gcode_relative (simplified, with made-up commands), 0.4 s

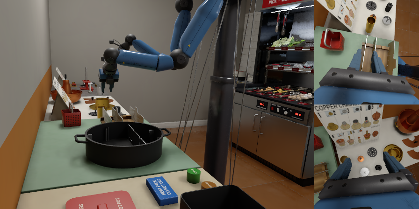R 523 -376 1107, 58 -21 -79, -6 -97 21, 94. L 570 11 1009, 6 -61 -79, -99 -10 0, 32. Base. Camera 656 1339 1210, -26 -94 -21, -97 26 4

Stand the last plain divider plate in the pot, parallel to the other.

T1 G91 G1 X0.2 Y0.0 Z-16.7
T2 G91 G1 X0.1 Y-0.3 Z-16.2
